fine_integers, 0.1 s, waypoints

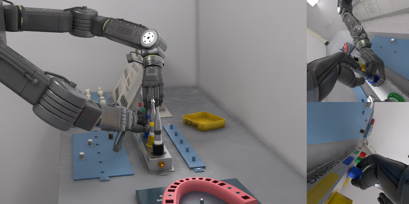R 544 7 56, 88 26 -41, -28 96 0, 22, tips 12 25 104, 20 61 105, 5 59 105, -9 36 47, -18 35 43. L 541 8 133, 0 1 -100, 24 97 1, 20, tips 12 -22 104, 18 -54 105, 3 -57 105, -11 -54 102, -23 -57 92. Base. Camera 329 -1433 514, 15 96 -25, 99 -16 -3
54401,703,5620,-2823,19761,1837,2240,1197,2476,10400,1956,6101,10471,481,5850,10451,-852,3556,4731,-1803,3493,4274,54143,788,13298,3840,31167,105,2050,1244,-2242,10418,1770,-5395,10546,342,-5708,10469,-1052,-5368,10250,-2282,-5748,9206,0,0,0

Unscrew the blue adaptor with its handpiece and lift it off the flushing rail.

54176,829,5600,-3569,19674,2329,795,1508,4474,9691,1883,5429,10324,472,5221,10226,-862,3575,4706,-1751,3420,4329,54049,722,13323,8365,30243,21,1530,1237,-2416,10418,1771,-5027,10520,341,-5372,10471,-1052,-4915,10248,-2279,-5343,9205,65,46,5
